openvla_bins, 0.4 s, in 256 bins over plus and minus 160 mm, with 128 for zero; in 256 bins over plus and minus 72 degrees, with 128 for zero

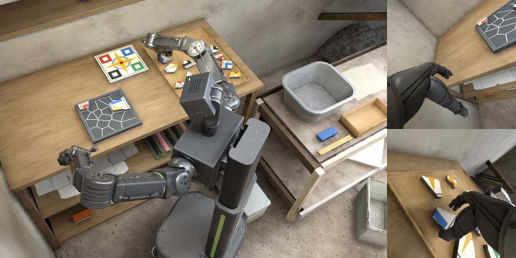R -160 -392 2092, -6 59 80, 65 -59 48, 56, tips 13 5 104, 20 74 105, 5 74 105, -8 34 55, -18 33 50. L -495 143 1578, -5 59 81, 78 53 -34, 79, tips 13 7 104, 20 -85 106, 5 -85 105, -8 -34 55, -18 -33 50. Base. Camera 1492, 6 -59 -80

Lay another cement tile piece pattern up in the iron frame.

128 132 134 128 128 128 129 128 133 128 128 123 128 128 123 128 128 128 128 128 128 128 128 128 128 128 128 128 250 128 128 128 128 128 128 128 128 128 128 128 128 128 128 128 128 128 128
